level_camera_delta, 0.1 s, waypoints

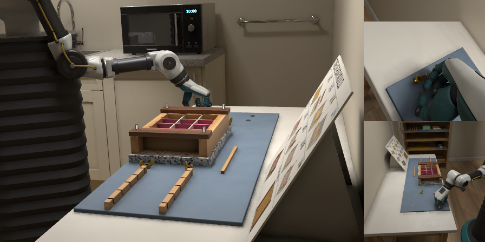R 41 383 1603, 0 100 0, 97 0 25, 3, tips 18 33 106, 19 59 107, 6 43 68, -10 40 60, -21 39 55. Base. Camera 387, -1 24 97, 100 4 0

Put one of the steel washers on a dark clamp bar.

R499502500499500500497t500503499i501496498m500501497r500500498l500500498 B500500500
